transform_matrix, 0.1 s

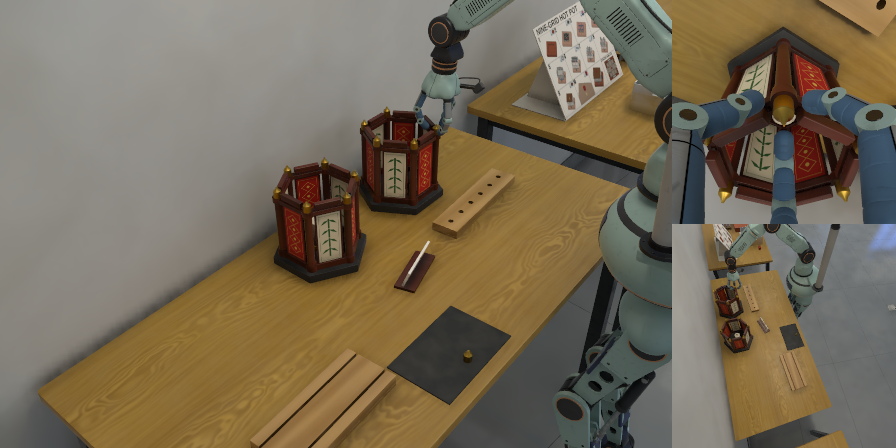R 570 18 213, 6 4 -100, 1 100 4, 34, tips 0 -25 147, 21 12 147, -22 12 146. Base. Camera -317 1346 1069, 55 -59 -59, -75 -66 -4
matrix: -0.998 0.014 0.063 0.570 0.017 0.999 0.042 0.018 -0.063 0.043 -0.997 0.213; gripper: 0.034; thumb: 0.000 -0.025 0.147; index: 0.021 0.012 0.147; middle: -0.022 0.012 0.146
base: 0.000 0.000 0.000

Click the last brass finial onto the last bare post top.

matrix: -0.998 0.014 0.063 0.570 0.017 0.999 0.042 0.018 -0.062 0.043 -0.997 0.217; gripper: 0.033; thumb: 0.000 -0.024 0.148; index: 0.021 0.012 0.146; middle: -0.021 0.012 0.146
